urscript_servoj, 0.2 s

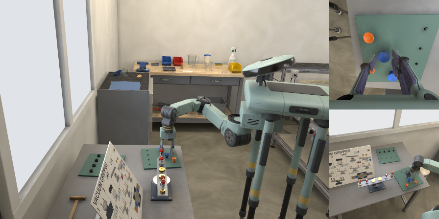R joints 56 99 -76 124 -75 97 -40, 610 47 51, 0 0 -100, 94 34 0, 41. Torso joints 617. Base. Camera 345 1441 860, 19 -91 -36, -98 -22 4
servoj([0.9772, 1.7215, -1.3295, 2.1581, -1.3119, 1.6846, -0.7060])
rq_move(168)
set_torso([0.617])
set_base([0.000, 0.000, 0.0000])

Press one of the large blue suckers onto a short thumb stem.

servoj([0.9788, 1.7107, -1.3480, 2.1669, -1.3310, 1.6733, -0.7030])
set_base([0.000, 0.000, -0.0001])
